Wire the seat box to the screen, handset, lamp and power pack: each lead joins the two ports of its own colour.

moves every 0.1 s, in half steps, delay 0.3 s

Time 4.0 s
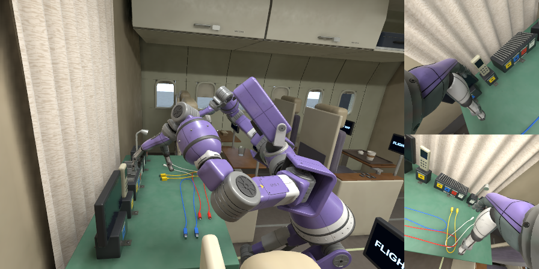C517 R501575514500600500400500506096t515488623i521606624m504606625r487607622e555563572 L461582418500600500600500494096t515512623i521394624m504394625r487393622e522571362

hold
Rm500498500
Ri498500500m500481499r500489501
Ri496500500m500456485r500458494
Ri495500500m502445462r502437467
Rm502459456r503450448
Ri498500500m502483469r502478458
Rr501496480
Rm500499494r500499493
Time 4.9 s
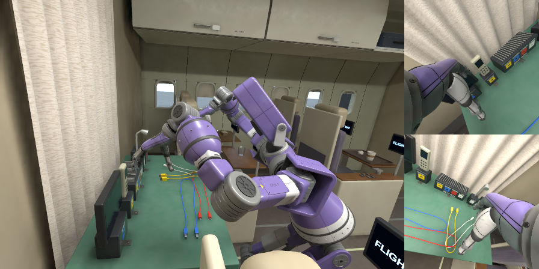C517 R501575514500600500400500506076t515488623i517605624m505552599r488550602e555563572 L461582418500600500600500494096t515512623i521394624m504394625r487393622e522571362

Ri500499500m500500496r500501494
R496506499499504501500t500506501i500494501r500501496
R489514500496510502500t500511501i500489501
R476534500492520500500t500512501i500486501
R460552499486532503500t500513500i500486500
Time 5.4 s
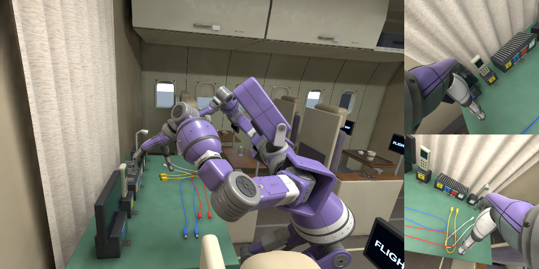C517 R501575514500600500400500506071t515488623i516604624m506543575r490540567e555563572 L461582418500600500600500494096t515512623i521394624m504394625r487393622e522571362

R446572496482544505500t500513500i500487500
R438584497479554508500t500513500i500487500
R432594497478558512500t500513500i500488500
R433594496479558516500t500511500i500488500
R432596494481560518500t500509500i500493500e458532480
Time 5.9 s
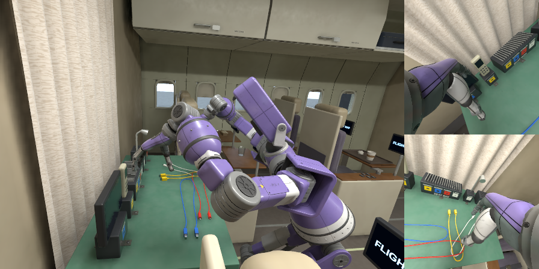C517 R491587513496599489405499533040t515508624i516583625m506544575r490540566e552567572 L461582418500600500600500494096t515512623i521394624m504394625r487393622e522571362

R433594493484558518500t500509500e451530471
R436590493485556519500t500499500
R442582492488552519500t501511497i501485496m500500498r500500498
R450570495491546519500t500502500i499498500m501500500r500500499
R459560495494538516500t501512498i501491498m500500499
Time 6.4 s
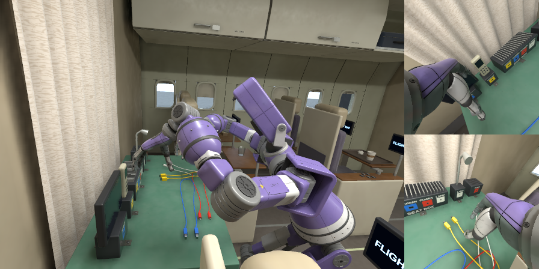C517 R471614511472594480438498579019t515523624i516570625m506544574r490540566e539578565 L461583418500600500600500494096t515512623i521394624m504394625r487393622e522572362

R473540497498526511500t502526491i503479491m500500497r500500498
R481526496499516507500t500503500i500497500m499500500r500500501
R490512499499508504500t499489503i499512504m500500502
Rm500500502
Ri499508502m500500501
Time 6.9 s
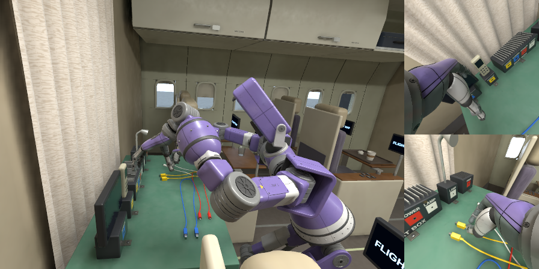C517 R461627510456589486464496593000t516541620i517553621m506543572r490540564e530585557 L461582418500600500600500494096t515512623i521394624m504394625r487393622e522571362

R500500500500500500500
hold
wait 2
R490504502
R479512505500502500500
R472526507
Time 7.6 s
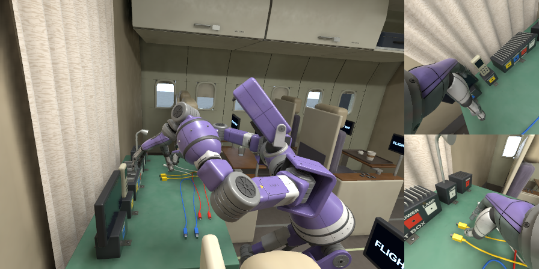C517 R461628510455588487466497594014t515526624i515567626m506544574r490540566e530586557 L461582418500600500600500494096t515512623i521394624m504394625r487393622e522571362

R472536507500502500500
R482540505
R492536500t500504500i500496500
R497526500t500506500i500494500
R500516500t500506500i500494500
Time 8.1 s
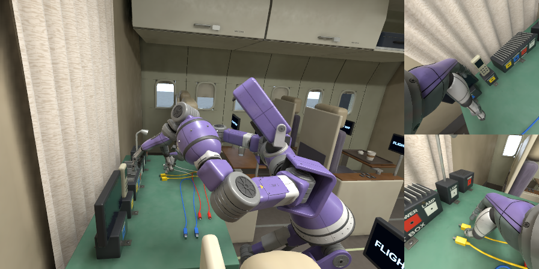C517 R456632511455588487467497594014t515526624i515567626m506544574r490540566e528588555 L461582418500600500600500494096t515512623i521394624m504394625r487393622e522571362

Rt500505500i501493500
Rt500504500i501493500
R500500500t500504500i501493500
Rt500504499i501495498
Rt501512496i502488495m500500498r500500498
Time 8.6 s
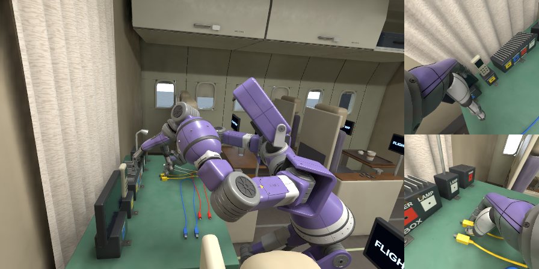C517 R455638512455588487467497594004t515532625i516560626m506543574r490540566e528591554 L461582418500600500600500494096t515512623i521394624m504394625r487393622e522571362

Rt502519493i503482492m500500497r500500497
Rt502521492i503481491m500500497
Ri503479491m500500497r500500497
Rm500500497r500500497
Rm500500497
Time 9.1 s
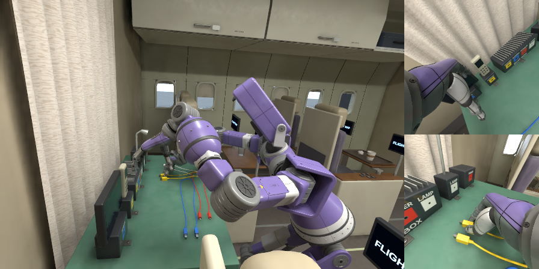C517 R455638512455588487467497594001t515534624i516557626m506544572r490540564e528591554 L461582418500600500600500494096t515512623i521394624m504394625r487393622e522571362

Rt504519493m500500497r500500497
hold
Rt508519493i496480491m500500497r500501497
hold
R500490500t510519493m500500497r500501498
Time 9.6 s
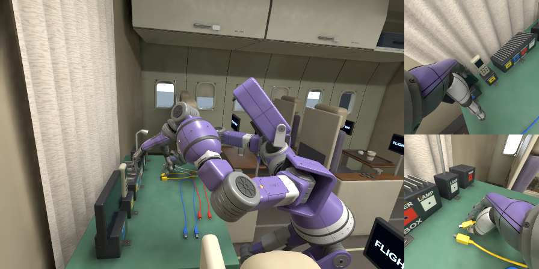C517 R455638512455588487467497594000t512536623i524555626m506544568r490540560e528591554 L461582418500600500600500494096t515512623i521394624m504394625r487393622e522571362

R500478497i502479491m500501498r500501499
R499464483496500499500
R499458463488500495500t502520493i503480492m500501499r500502499
R495464441474502490500
R493476422460502487500
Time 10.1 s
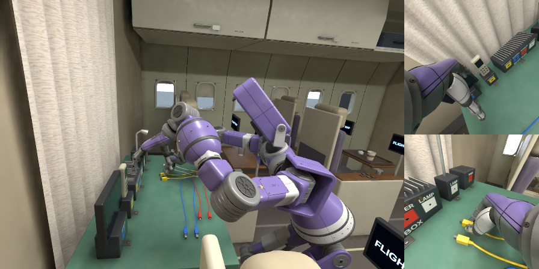C517 R455635511455588487467497594001t519535624i516557626m506544564r490542556e527589554 L461582419500600500600500494096t515512623i521394624m504394625r487393622e522571362

R492486414450502484500
R494492415446502482500t500519492i504480491
R494498421444502481500
R494498424441502481500e492518485
R494500424441502481500
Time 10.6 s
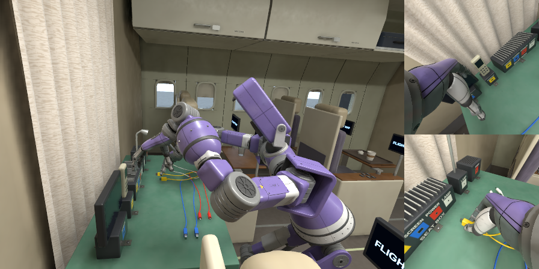C517 R454628495462586465469524592001t519535624i516557626m506545563r490544556e523588549 L461582418500600500600500494096t515512623i521394624m504394625r487393622e522571362

R494500427443502482500
R496502425443502482500
R494500424441502484500
R494502421440502483500
R495502420443502482500t503519493i501479491
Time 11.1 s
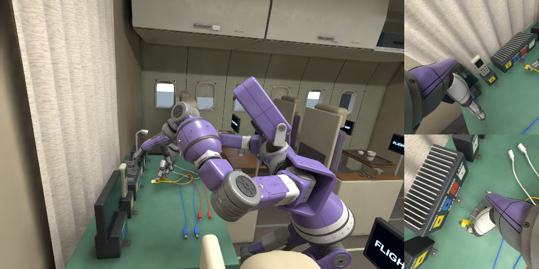C517 R453627473474563427479570568001t517535624i519557626m506545563r490544556e521594544 L461582418500600500600500494096t515512623i521394624m504394625r487393622e522571362

R494502418447502484500
R491506418451502488500
R487512425460502490500
R482516437467502491500
R477522457480500495500t500519493
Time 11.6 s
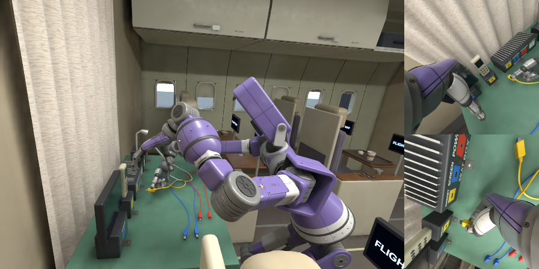C517 R451626451479522405494597524001t517535624i516557626m506545563r490544556e520607537 L461582418500600500600500494096t515512623i521394624m504394625r487393622e522571362

R476526478491500498500
R480520492
R486512498
R493506499
hold
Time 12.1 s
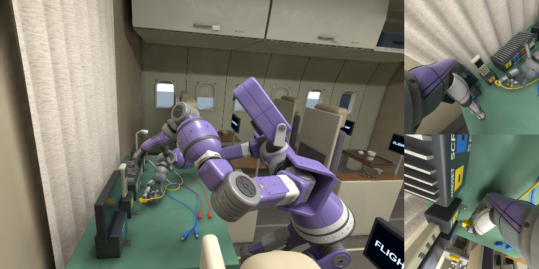C517 R446630437479500402501600500001t515535624i516557626m506545563r490544556e518615525 L461582418500600500600500494096t515512623i521394624m504394625r487393622e522571362

hold
hold
hold
R499500499506500500500
R497498500510500498500
R496496499511500497500
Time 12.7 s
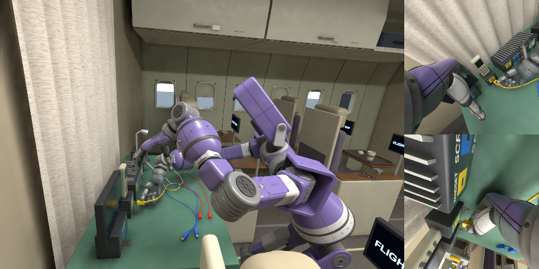C517 R445631437479500402501600500001t515535624i516557626m506545563r490544556e518615524 L461582418500600500600500494096t515512623i521394624m504394625r487393622e522571362

R496498499510500498500
R497500497
R496500499
R493500499
R493500499
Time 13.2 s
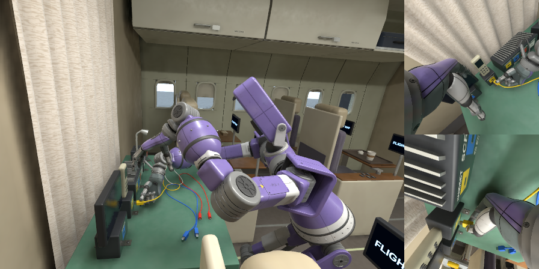C517 R444631437479507402502600507001t515535624i516557626m506545563r490544556e516612522 L461582418500600500600500494096t515512623i521394624m504394625r487393622e522571362

R496500502504500501500
R497498503
R499500504499500499500
R500502503490500496500
R503502500494508497500
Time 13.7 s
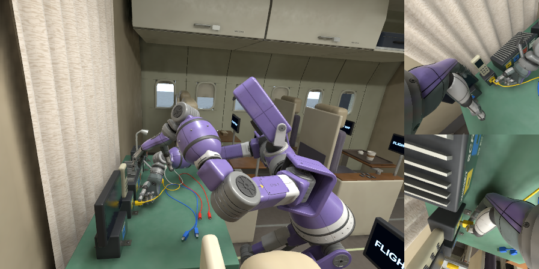C517 R443631437480509403501600509001t515535624i516557626m506545563r490544556e516610521 L461582418500600500600500494096t515512623i521394624m504394625r487393622e522571362

R504500496501516501500
R502496491509520502500
R501498490509518502500
R498498493497514500500t504519493
R497500497490512499500
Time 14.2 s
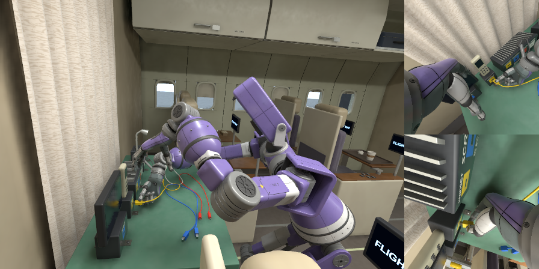C517 R443631437475507404503600507001t514535624i516557626m506545563r490544556e517612523 L461582419500600500600500494096t515512623i521394624m504394625r487393622e522571362

R494500497497508500500
R491496498507502501500
R490496499506500500500
R490496499497500500500
R490498499
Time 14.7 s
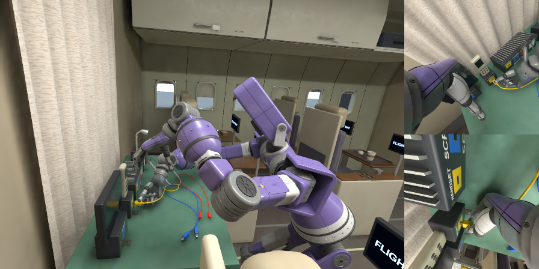C517 R443631436463507407503600507001t514535624i516557626m506545563r490544556e517612524 L461582419500600500600500494096t515512623i521394624m504394625r487393622e522571362

hold
Rt507519493
hold
hold
Rt507517494i503481492
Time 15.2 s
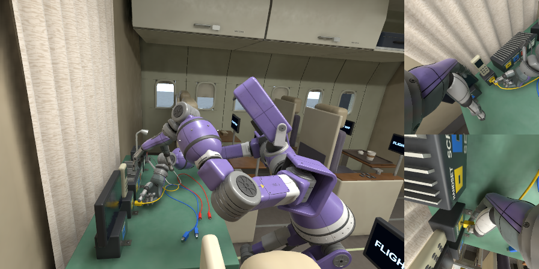C517 R443631436464508407503600508001t513536623i516557626m506545563r490544556e517612524 L461582419500600500600500494096t515512623i521394624m504394625r487393622e522571362

R494498500t507515495i503482493
R497498503i503483494
R500500503500498500500t507514496i503484494
R503500506500490500500
R505502507500480500500t505514496i502485494
R506502508500478500500t503514496
R506502505500482500500i502486495
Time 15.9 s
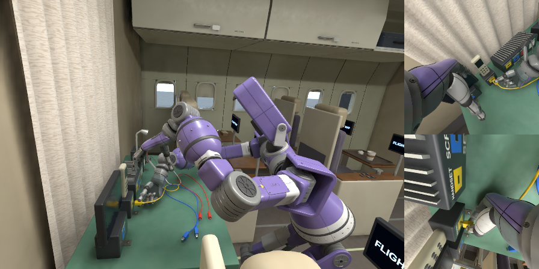C517 R443631436465508407503600508001t515535624i516557626m506545563r490544556e517612525 L461582418500600500600500494096t515512623i521394624m504394625r487393622e522571362

R504500504500488500500
R504500501500492500500t500514495
hold
R500500500
hold
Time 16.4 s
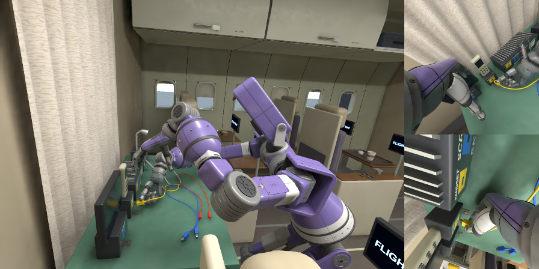C517 R445631437479508403502600508002t518535625i516557626m506545563r490544556e517612523 L461582418500600500600500494096t515512623i521394624m504394625r487393622e522571362

hold
hold
Rt500517494i503481493
Rt500518493i503480492
hold
hold
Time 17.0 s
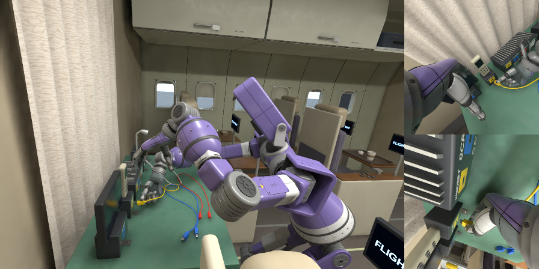C517 R445631437480508402502600508001t517535624i516557626m506545563r490544556e517611523 L461582418500600500600500494096t515512623i521394624m504394625r487393622e522571362

hold
hold
hold
R499500499500500506500
R496500499502500513500
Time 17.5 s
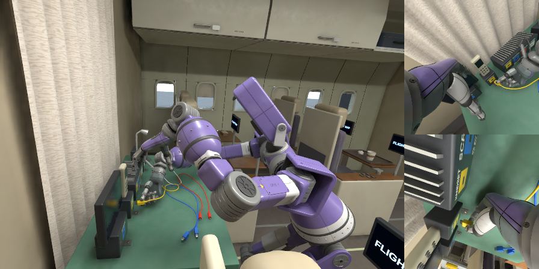C517 R445631437480508402502600508001t516535624i516557626m506545563r490544556e517611523 L461582418500600500600500494096t515512623i521394624m504394625r487393622e522571362

R496500499502500515500
R494500500502500513500
R494500500
R494500500
R494498497
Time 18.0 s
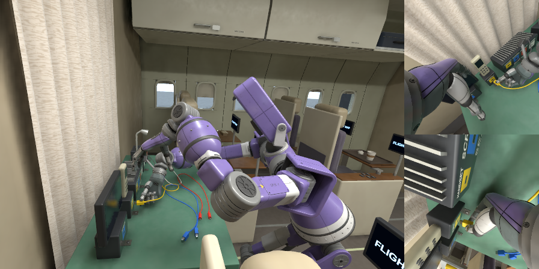C517 R444631437479508402493599509001t516535624i516557626m506545563r490544556e517612524 L461582418500600500600500494096t515512623i521394624m504394625r487393622e522571362

R493500499
R496498502503502503500
R499498504506502503500
R499500504497500500500
R500504503490500496500
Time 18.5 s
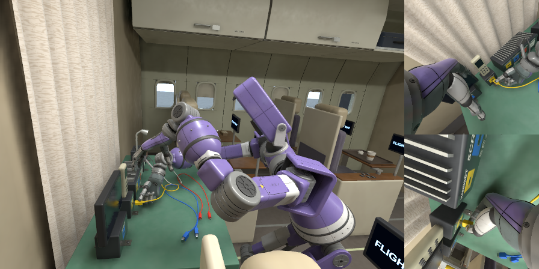C517 R443631437479508403492599510001t516535624i516557626m506545563r490544556e517612523 L461582418500600500600500494096t515512623i521394624m504394625r487393622e522571362

R501504499494508497500
R503498494503516500500
R502498491507518501500
R502498491506518503500
R498498493497516500500
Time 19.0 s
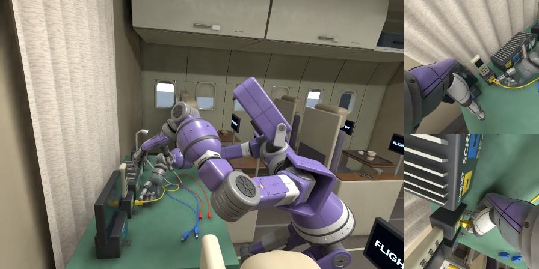C517 R443632437475506403493599508001t515535624i516557626m506545563r490544556e517613524 L461582419500600500600500494096t515512623i521394624m504394625r487393622e522571362

R497500494490512499500
R494498497497506500500
R491496498509502502500
R491496498507500501500
R490496496497500500500
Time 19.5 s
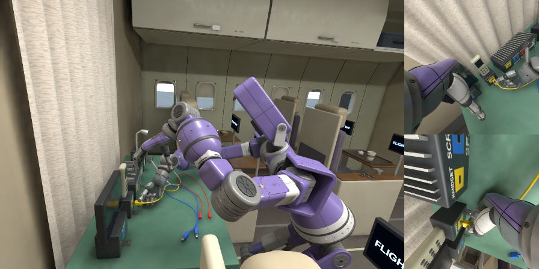C517 R443631436463506407494599508001t514535624i516557626m506545563r490544556e518613526 L461582419500600500600500494096t515512623i521394624m504394625r487393622e522571362

hold
R491496498
Rt506516495
hold
hold
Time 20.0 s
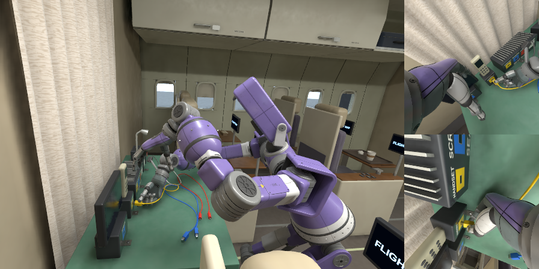C517 R442631436463508408494599511000t513536623i516558626m506545563r490544556e518613526 L461582419500600500600500494096t515512623i521394624m504394625r487393622e522571362

R493496499
R496496499t506514496i503482493
R497498500t506513496i503483493
R500500503500498500500i503483494
R503500506500488500500i503484494
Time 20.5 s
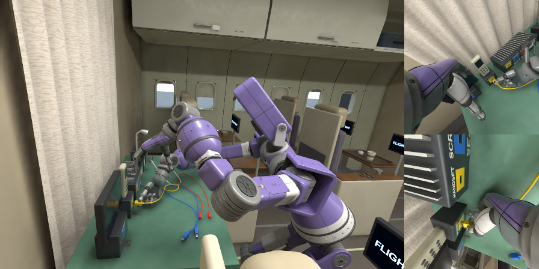C517 R442631436463508408494599511001t513536624i516558626m506545563r490544556e518613526 L461582419500600500600500494096t515512623i521394624m504394625r487393622e522571362

R506502508500480500500t504513496i503485494
R507504507500478500500t502513496
R509502505500482500500
R506500503500488500500
R503502503500492500500
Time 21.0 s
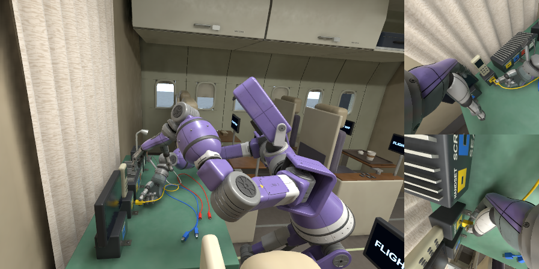C517 R444632437473507404493599510002t517534624i517557626m506545563r490544556e518613526 L461582418500600500600500494096t515512623i521394624m504394625r487393622e522571362

hold
hold
hold
hold
hold
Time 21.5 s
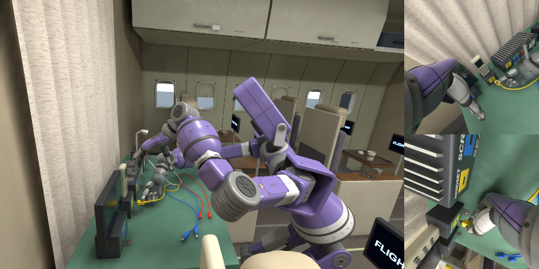C517 R445632438479507402492599509002t516534624i517557626m506545563r490544556e518613526 L461582418500600500600500494096t515512623i521394624m504394625r487393622e522571362

Rt502518494i502482493
Rt502519493i502481492
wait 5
R497500497496500499500
R494500495494498497500
R494500492494496497500
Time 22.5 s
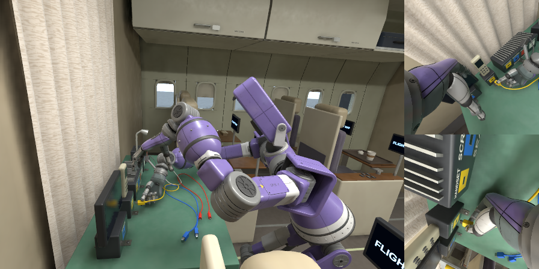C517 R445632438479507403492599509001t516535624i516557626m506545563r490544556e518613526 L461582418500600500600500494096t515512623i521394624m504394625r487393622e522571362

R495500493496496499500
R496500496
R493500499499500499500
R493500499
R493500499
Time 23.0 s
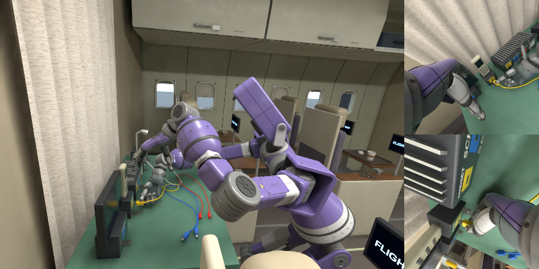C517 R444632437481504402493600505001t516535624i516557626m506545563r490544556e517613524 L461582418500600500600500494096t515512623i521394624m504394625r487393622e522571362

R496498502504500501500
R497498503506500503500
R499500504497500500500
R500502503490502496500t501518493i504480492
R503502500493508499500
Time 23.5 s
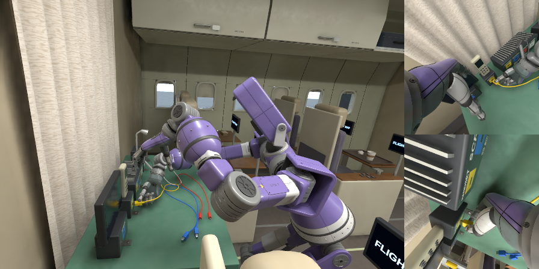C517 R443632437481505402494600506001t516535624i516557626m506545563r490544556e517612522 L461582418500600500600500494096t515512623i521394624m504394625r487393622e522571362

R503496494501516501500
R502492491507518504500
R501498493507518501500t505515495i492485493
R500502494499516499500
R498502496491512498500
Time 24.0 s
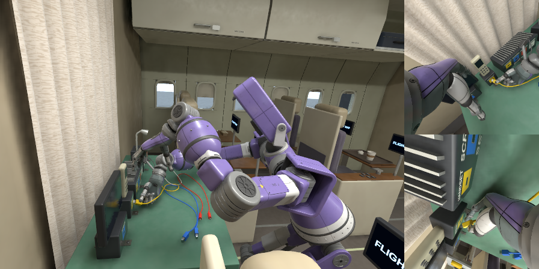C517 R443631436473504404494600506000t510538623i527553625m506545563r490544556e518613525 L461582418500600500600500494096t515512623i521394624m504394625r487393622e522571362

R497500497497506500500t509516495i500481492
R496496499507502501500
R497496497
R496500499499500499500
hold
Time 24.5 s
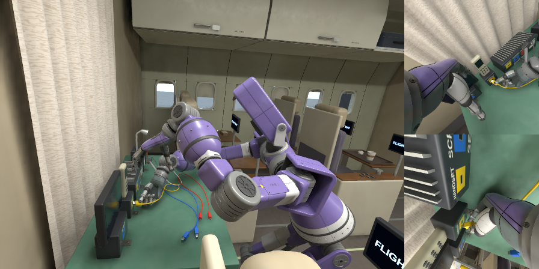C517 R442631435464504407494600507000t508536623i518556626m506545563r490544556e518613525 L461582419500600500600500494096t515512623i521394624m504394625r487393622e522571362

R497500500497500500500
hold
hold
hold
hold
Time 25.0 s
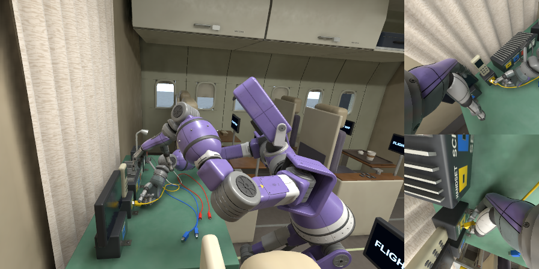C517 R441631435465504407495600506000t508536623i518556626m506545563r490544556e518613525 L461582418500600500600500494096t515512623i521394624m504394625r487393622e522571362

hold
hold
hold
hold
hold
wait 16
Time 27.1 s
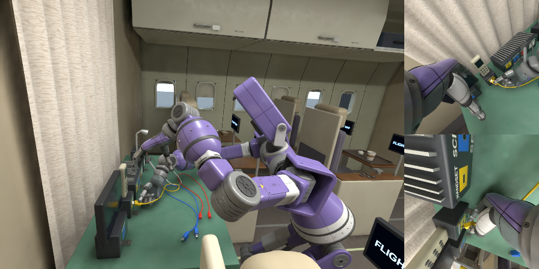C517 R441631435464503407495600506000t508536623i518556626m506545563r490544556e518613525 L461582418500600500600500494096t515512623i521394624m504394625r487393622e522571362

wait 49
R500500500
R503500500t509514496i501484493
R506502503t508513497i500485494
R509502505500498500500t508512497i500486495
R510502507500488500500t508512497i500487495
R510500507500480500500t508512497
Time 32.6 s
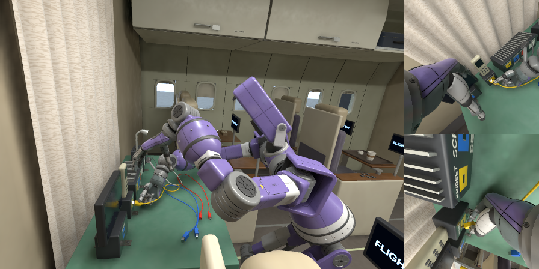C517 R442631435464503407495600506000t508536623i519555626m506545563r490544556e518613525 L461582418500600500600500494096t515512623i521394624m504394625r487393622e522571362

R507500507500478500500i502487495
R506500505500480500500t506512497
R504500504500488500500i502488496
R504500501500494500500t505512497
hold
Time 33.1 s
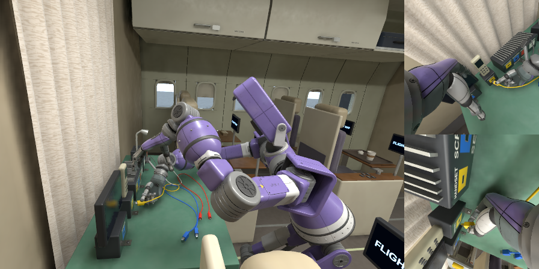C517 R444631437475503403494600505001t510534624i516556626m506545563r490544556e518614525 L461582418500600500600500494096t515512623i521394624m504394625r487393622e522571362

R500500500500498500500
hold
R500500500
hold
hold
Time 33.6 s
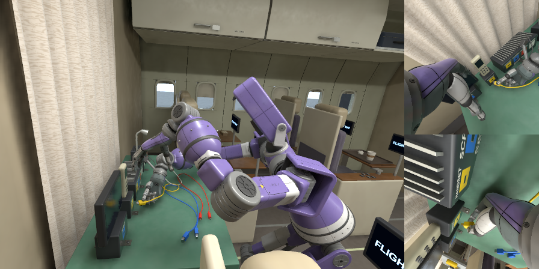C517 R445631437481503402494600505001t511534624i517556626m506545563r490544556e518613525 L461582418500600500600500494096t515512623i521394624m504394625r487393622e522571362

Rt505516495i502483493
Rt506519493i503480491
Rt506520493
hold
hold
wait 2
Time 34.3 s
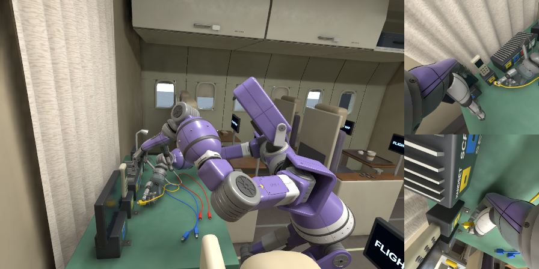C517 R445631437481503402494600505001t510534624i516555626m506545563r490544556e518613525 L461582418500600500600500494096t515512623i521394624m504394625r487393622e522571362

R507494501
R519488504
R530482514504500501500
R538480527513498504500
R535482535527494509500
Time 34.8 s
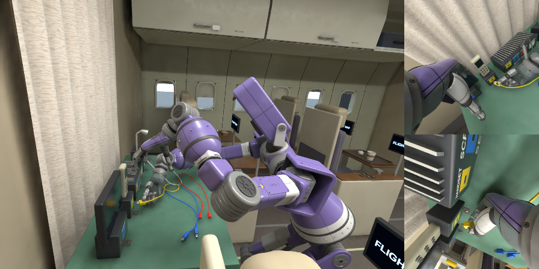C517 R446630437481503402494600505001t510534624i517555626m506545563r490544556e518613526 L461582418500600500600500494096t515512623i521394624m504394625r487393622e522571362

R527486541540490513500
R520490540547488517500
R516494536550488519500
R514496535550488519500
R513496533550490519500
